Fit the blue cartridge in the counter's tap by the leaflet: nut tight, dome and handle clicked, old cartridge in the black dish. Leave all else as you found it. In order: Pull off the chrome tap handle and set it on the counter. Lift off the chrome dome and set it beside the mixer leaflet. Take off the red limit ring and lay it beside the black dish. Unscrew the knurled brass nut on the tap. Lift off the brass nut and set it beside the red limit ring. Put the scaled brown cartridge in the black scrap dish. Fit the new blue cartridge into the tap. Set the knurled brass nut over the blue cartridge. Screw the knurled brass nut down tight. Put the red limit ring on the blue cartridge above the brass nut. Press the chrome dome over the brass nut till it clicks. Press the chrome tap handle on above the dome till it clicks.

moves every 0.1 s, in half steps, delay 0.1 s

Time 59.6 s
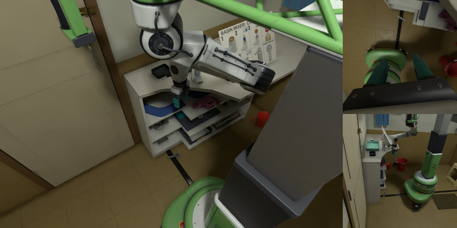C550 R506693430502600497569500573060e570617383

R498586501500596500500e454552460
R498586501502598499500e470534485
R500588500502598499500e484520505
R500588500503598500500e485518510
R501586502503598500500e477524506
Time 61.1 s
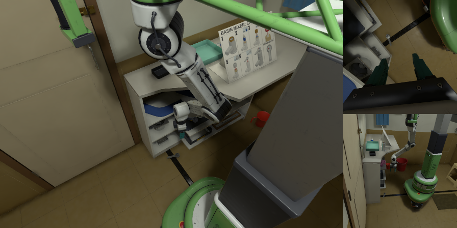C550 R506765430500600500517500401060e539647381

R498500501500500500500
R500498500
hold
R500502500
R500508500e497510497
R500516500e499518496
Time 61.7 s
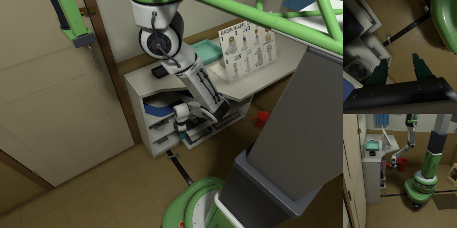C550 R506766430500600500517500401060e538648381

R500522500e500524497
R500528500e502530499
R500534500e502536499
R500540500e500540500
R500546500e497542503
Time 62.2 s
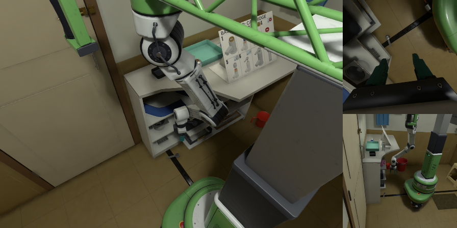C550 R506773430500600500517500401060e538655381

R500552500e494544505
R502548499e497544503
R500544500e500542500
R500540500e502542499
R500542500e500542500
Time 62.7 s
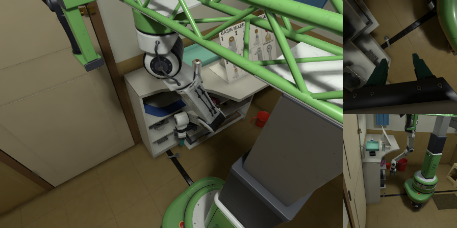C550 R506786430500600500517500401060e537666382

R500540500e502542499
R500542500e500544500
R500542500e500542500
R500542500e498542501
R500540500e500540500
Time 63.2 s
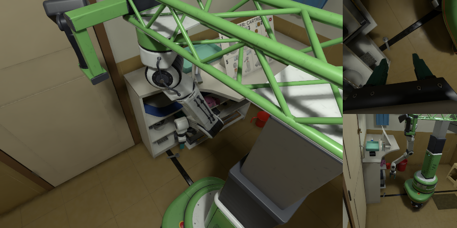C550 R506797430500600500517500401060e537678382

R500538500e502540499
R500542500e500542500
R500542500e500542500
R500540500e500542500
R500538500e502540499
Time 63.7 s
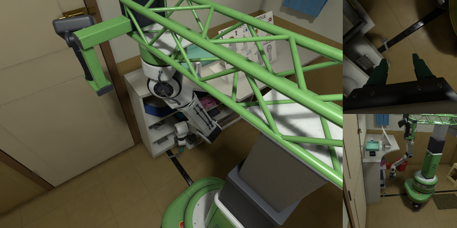C550 R506809430500600500517500401060e537689382

R500540500e502540499
R500542500e498542501
R500538500e502540499
R500540500e500542500
R500542500e500542500
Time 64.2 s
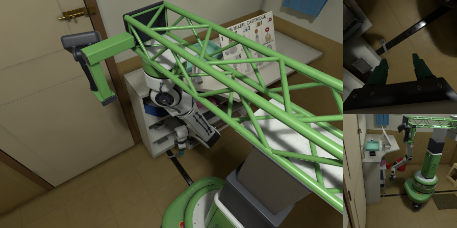C550 R506819430500600500517500401060e537700382

R500540500e500542500
R500542500e500542500
R500542500e500542500
R500542500e500542500
R500540500e502540499
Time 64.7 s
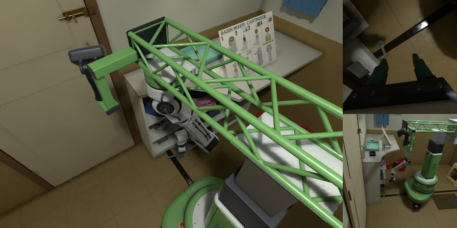C550 R506831430500600500517500401060e537711382

R500540500e500542500
R500542500e500542500
R500542500e500542500
R500540500e502542499
R500540500e500542500
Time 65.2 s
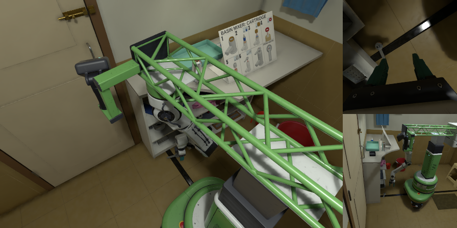C550 R506842430500600500517500401060e537723382

R500542500e498542501
R500542500e498542501
R500540500e502540499
R500540500e500542500
R500540500e500542500
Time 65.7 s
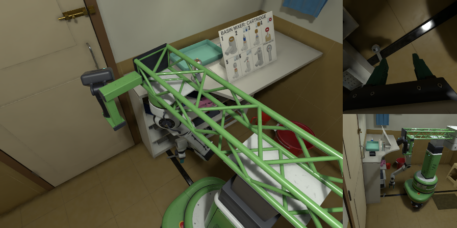C550 R506853430500600500517500401060e537734382

R500540500e500542500
R500536500e503540497
R500530500e507538497
R500524500e507530497
R502518499e503520497
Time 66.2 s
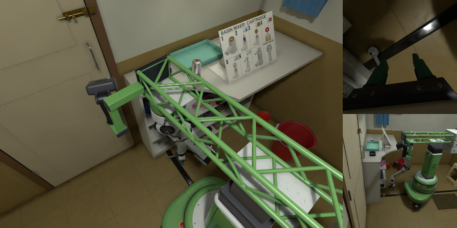C550 R506863430500600500517500401060e537745381

R500512500e500510500
hold
hold
hold
R500506500
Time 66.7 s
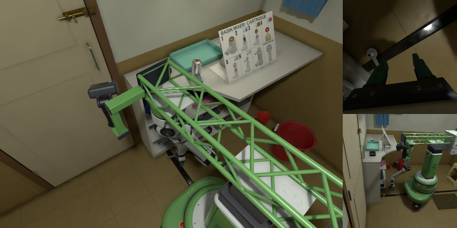C550 R506866430500600500517500401060e538748381

R500518500e499518498
R500536500e499536498
R500548500e498546501
R500552500e495546504
R500548500e497544503
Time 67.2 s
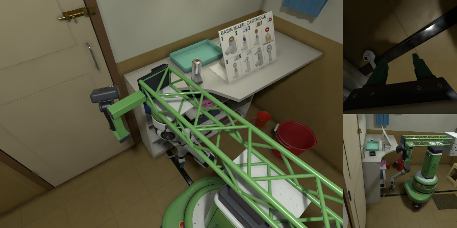C550 R506874430500600500517500401060e537754381

R500542500e500542500
R500530500e506538495
R500516500e508524494
hold
hold
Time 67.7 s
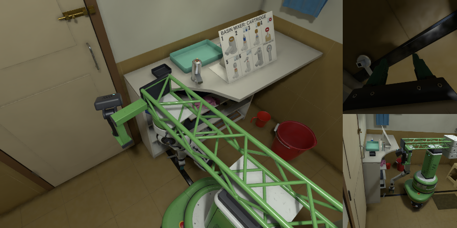C550 R506882430500600500517500401060e538764381

R500500500
hold
R500500503500500500496
R497500518500500497500
R491502540502498493500
R488502561503496487500
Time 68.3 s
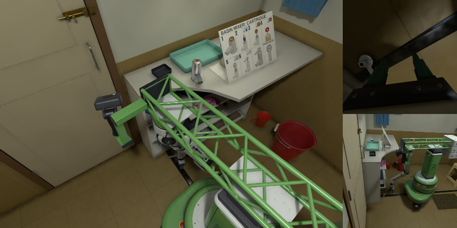C550 R505882432501600500517500401060e537764382

R488502574503494482500
R486500578503494485500e467508573
R485502577503496487500e474496588
R485506571e475492590
R485514558e471490582
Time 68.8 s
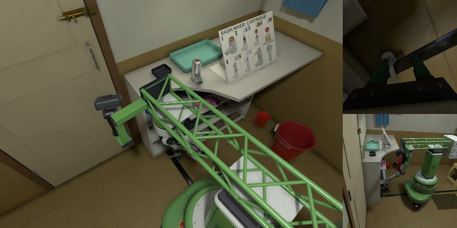C550 R501883452513599503521500402056e528767398

R492528538e466492569
R494540518e456498554
R498544504e451500542
R500540500e451502532
R500530500e456504522
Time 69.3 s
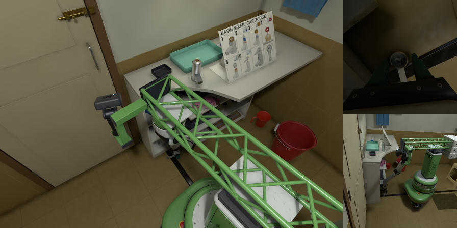C550 R500892459514599503521500402056e518765416

R500520500e467504514
R500510500e482502507
hold
R500500500
hold
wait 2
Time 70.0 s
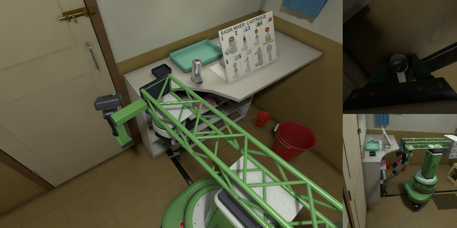C550 R500896459513599503521500402056e510766419

R502498499
R502496499
R503496500
hold
hold
R500500500500500500460
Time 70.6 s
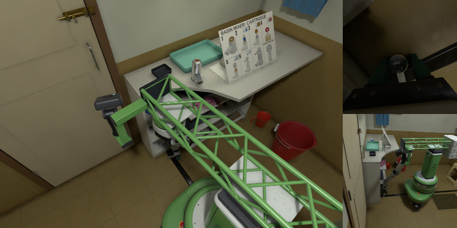C550 R500895459513599503521500402056e512766418

R497500503500500500460
R493502503500500500460
R494502502
hold
R500500500500500500460
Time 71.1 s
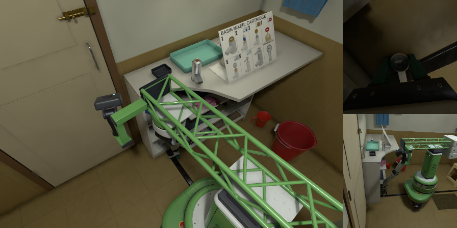C550 R499896459513599503521500402045e510766419

R500500500500500500490
R500500500500500500490
R501496502500500500490
R500478503
R498458504
R500446500e572482488
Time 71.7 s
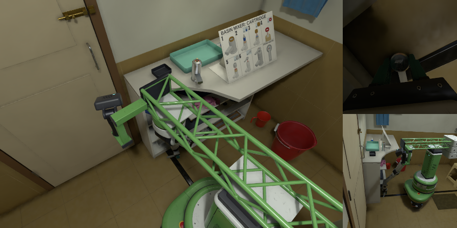C550 R499893460514599503522501402044e513766418

R500444490500498500500e572478491
R502450468498492501500
R500460446498480501500
R500474436497448505500
R498482437495418507500e555470494
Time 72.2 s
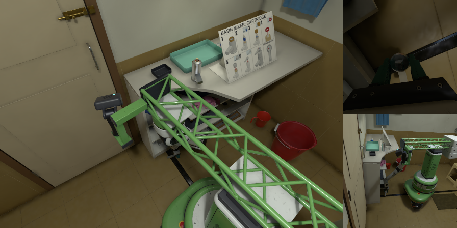C550 R499880452512599505533501406044e532761413

R499486439493404508500e547464513
R498488440491400508500e535460534
R499488442489400506500e523458551
R499488442491404505500e516468539
R502488445493426503500e521488491
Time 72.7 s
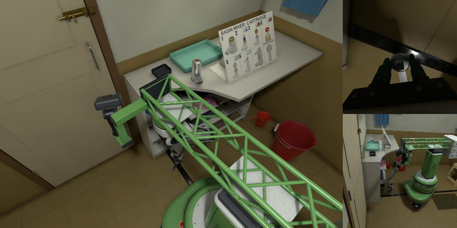C550 R499877435502600503594499466044e543751418

R502490455494454502500e523506453
R500494474497478500500e516508459
hold
hold
hold
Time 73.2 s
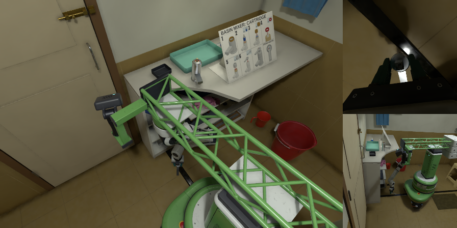C550 R499875427501600500600499496044e548750412

R500498500
R500496500
R500490500e502490499
R500482500e500482500
R500476500e500476500
R500472500e500470500
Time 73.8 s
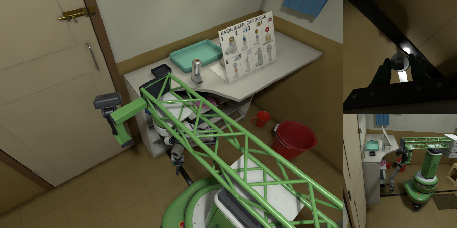C550 R499872427500600500600500495044e548748412

R500464500e500464500
R500458500e500458500
R500454500e503454500
R500448500e506452501
R500450500e506454501
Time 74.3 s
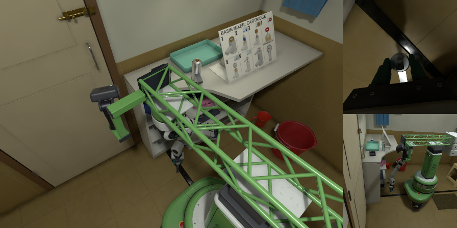C550 R499862427500600500600500495044e548739412

R500454500e503456500
R500458500e500458500
R501458502e500458500
R500458500e500458500
R500458500e500458500
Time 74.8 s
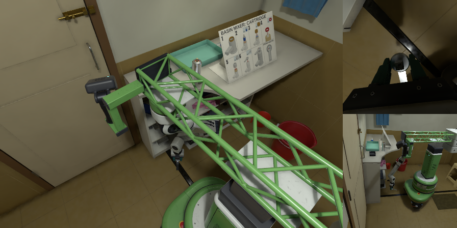C550 R499850427500600500600500495044e549727412

R500456500e502456499
R500458500e500458500
R500458500e501456502
R500458500e500458500
R500458500e500458500
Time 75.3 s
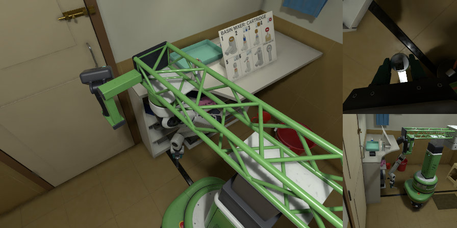C550 R499838427500600500600500495044e549716412

R500460500e500460500
R500460500e500460500
R500460500e500458500
R500456500e501456502
R500456500e503456500
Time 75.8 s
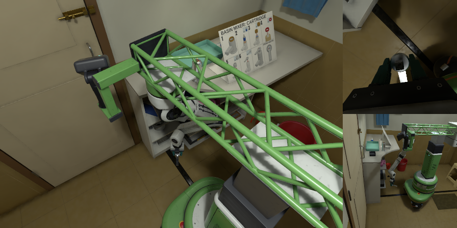C550 R499827427500600500600500495044e549705412

R502458499e502458499
R500460500e500458500
R500460500e500458500
R500460500e500460500
R500460500e500460500
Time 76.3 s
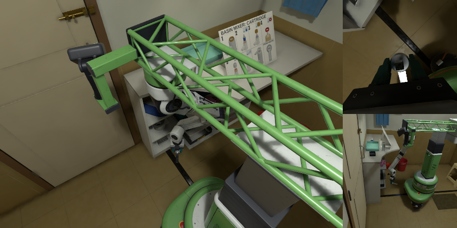C550 R499816427500600500600500495044e549693412

R500456500e503458500
R500458500e503458500
R500460500e500460500
R499462498e497460500
R500456500e500456500
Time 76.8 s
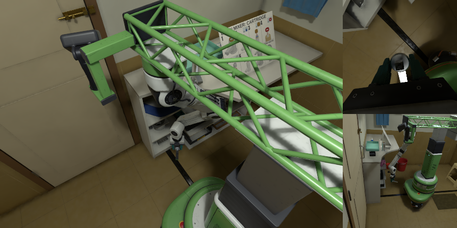C550 R499806427500600500600500495044e549683412

R500456500e503456500
R500460500e500460500
R500458500e500458500
R500456500e502456499
R500458500e500458500
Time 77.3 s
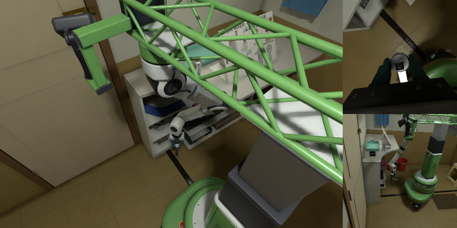C550 R499794427500600500600500495044e549672412

R500458500e500458500
R500458500e500456500
R500458500e500456500
R500458500e500458500
R500460500e500458500
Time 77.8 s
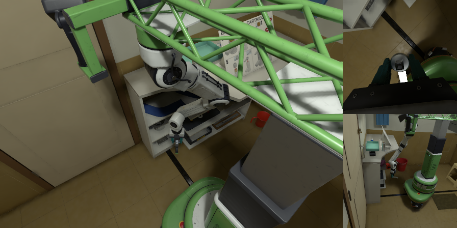C550 R499783427500600500600500495044e548660412

R500464500e497462500
R500472500e494468499
R500480500e497476500
R499486498e500484500
R499490498
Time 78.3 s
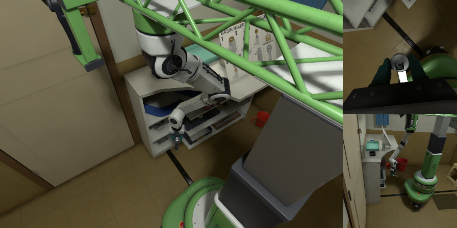C550 R499776427501600500600499495044e547651412

hold
hold
hold
R500476500500492500500
R498452501500482500500e525474503
R498438501500464500500e534466504
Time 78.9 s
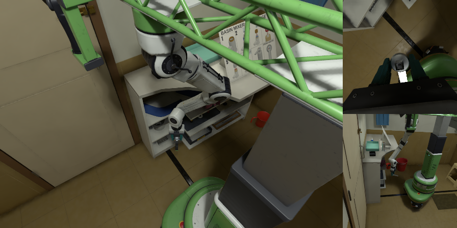C550 R499773427500600500600500497044e549650413

R497436500500444500500e532462510
R497436500500424500500e529460520
R497438500500410500500e524458524
R497440500500404500500e521458529
R497440500500404500500e518456532
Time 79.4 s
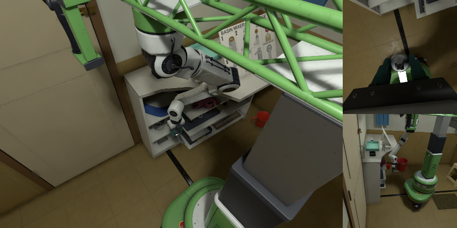C550 R499757427500600501586499552044e556640416

R498440501500404500500e515454534
R498440501498404501500e510452538
R497440500500404500500e507450541
R497440500500402500500e504448543
R497440500500402500500e500448544
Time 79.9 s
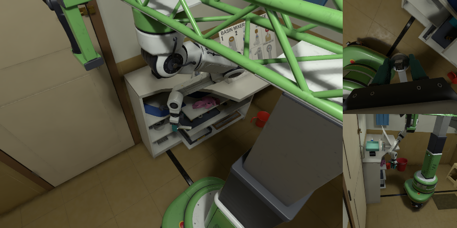C550 R498741427500600500513500599044e560627426

R496442501500404500500e495446548
R493442501500404500500e489442553
R491442502500404500500e478440559
R484444503500404500500e466440566
R474448506500404500500e454446568
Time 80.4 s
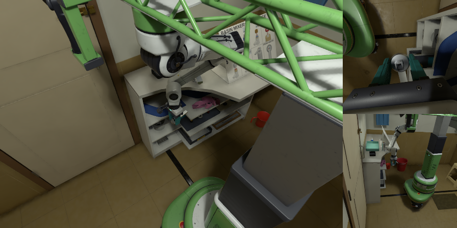C550 R496725428500600500430500572044e558612439

R464454509500404500500e466470543
R458462511500406500500e476494522
R452474511500416500500e461496534
R448482512500428500500e433488554
R446488513502448499500
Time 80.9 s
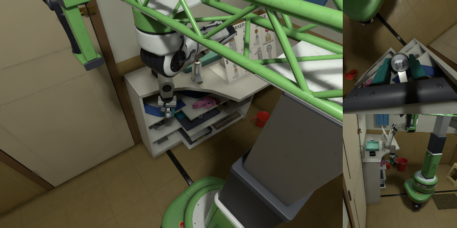C550 R486714430500600499400500494044e548604452

R444492514501466502500
R450496512501482502500
R459496510
R475498505
R491498502500500500500
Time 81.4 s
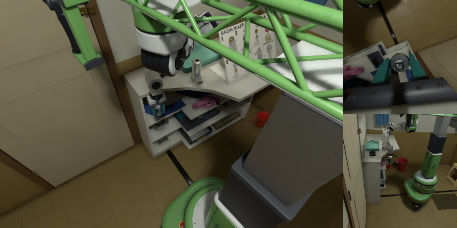C550 R473712433500600500406500466044e532604462

hold
hold
R500500500500500500507
R498500504
R492498522
R486496543e491486508
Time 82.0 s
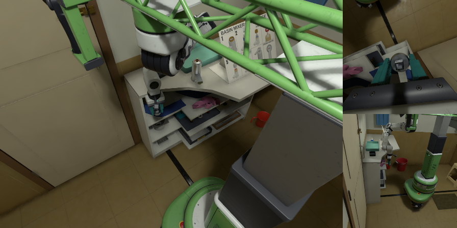C550 R472713434500600500406500465045e531604462

R482492554
R482484551
R486472540
R490458529
R495450517
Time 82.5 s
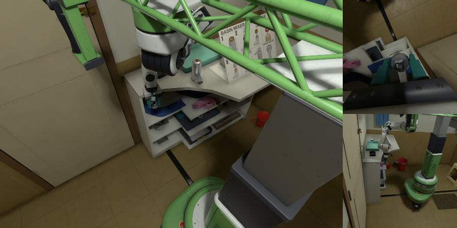C550 R467709445500600500406500466045e528598465

R498448510
R499446508501500502507
R496446511e510460497
R493450516500500500500e507462499
R492454525e502466499
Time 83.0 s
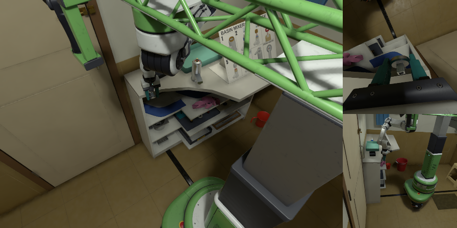C550 R466695449500600500406500466045e529586466

R489464534e500468500
R486472543
R482484548504500502500
R481494549508500504500
R479500550512500506500
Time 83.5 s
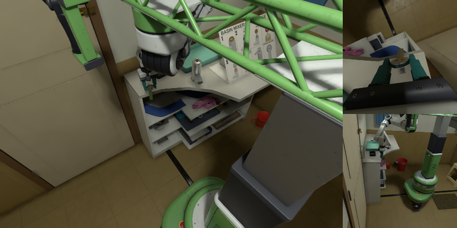C550 R463687458500600501406500466045e528579466

R477502552517500505500
R475502551521500506500
R472502551522500508500
R472504551520500509500
R472504551519500508500
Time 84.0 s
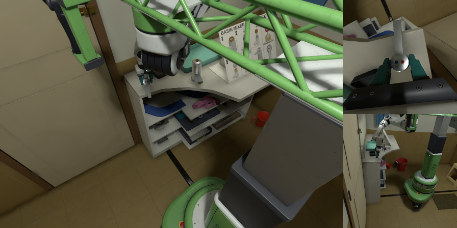C550 R456688472494599516406500465045e525579467

R472504551521500506500
R472504548518500506500
R475504546515500506500
R480504542514500504500
R485506530511500504500
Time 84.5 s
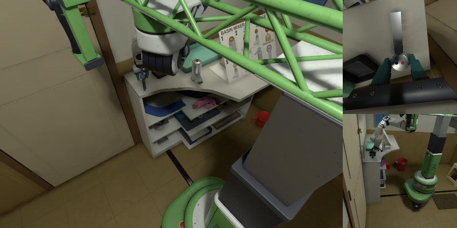C550 R449689485488594531406500465045e521582469

R491510518507500502500
R498510510
R500508503
hold
hold
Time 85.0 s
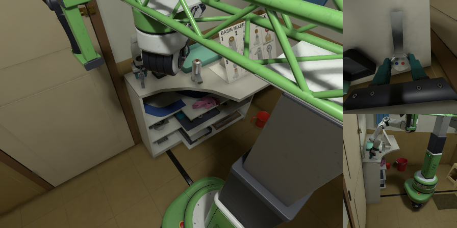C550 R446691490487592537406500465045e519585470

R500500500500500500500
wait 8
R500500500500500500527
hold
hold
hold
hold
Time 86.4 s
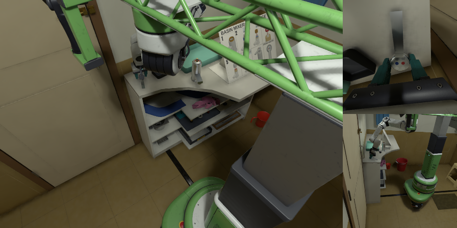C550 R446691490487592537406500465051e519585470

hold
hold
hold
R502490496
R507472487
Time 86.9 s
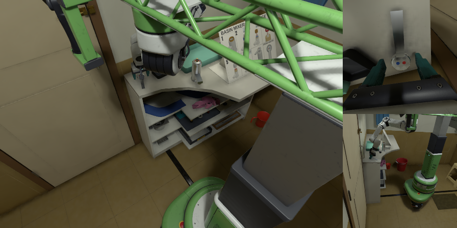C550 R446691490487592537406500465072e519585470

R510452477497500500500
R509438467496496498500
R505438449493490498500
R500446430489482496500
R495462417484474493500
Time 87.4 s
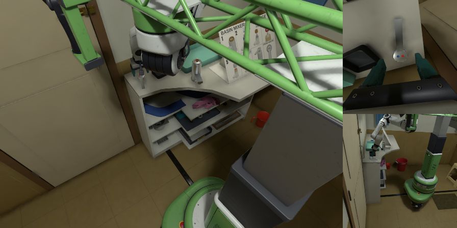C550 R448679482486593534407500462072e522574468

R490474405481470489500
R489484398480468488500
R490488395481468487500
R490488395481466487500e456496510
R488488394482466484500e450498515
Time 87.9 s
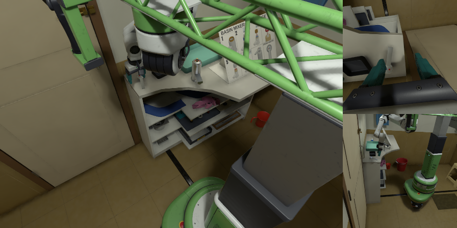C550 R446672457489598515421500439072e516565468

R491488397485470484500
R489488401487474487500
R492490417490482490500
R492492439495490494500
R495496463
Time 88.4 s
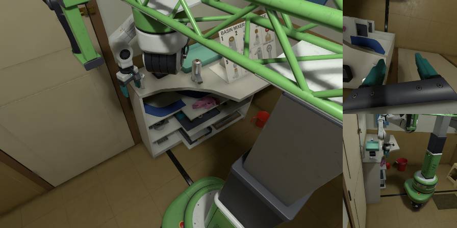C550 R444669431499600501439500421072e501566472

hold
hold
R500498500
hold
B500499500
